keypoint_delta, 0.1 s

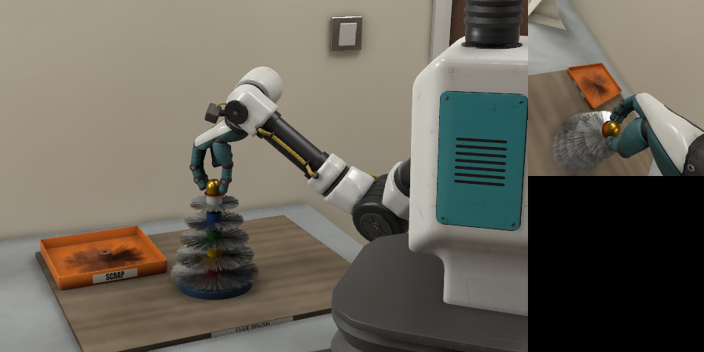R -95 489 1531, 0 100 1, -76 0 65, 29, tips 13 24 124, 24 67 125, 6 70 125, -10 43 56, -22 42 51. Base. Camera 1468, 0 29 96, 100 0 0

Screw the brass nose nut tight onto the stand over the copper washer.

R502500501504500515496500486t500500500i500500500m500499500r500500500l501499501
